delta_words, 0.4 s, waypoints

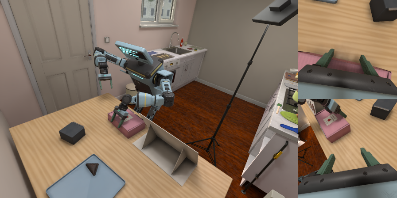R -317 657 1160, 27 75 -61, -92 0 -40, 80. L -177 780 837, -36 85 -39, -73 1 69, 80. Base. Camera 850, 5 54 84, 100 -10 0

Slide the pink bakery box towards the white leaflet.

R up 1 tipaway 0 L right 6 away 8 tipaway 0
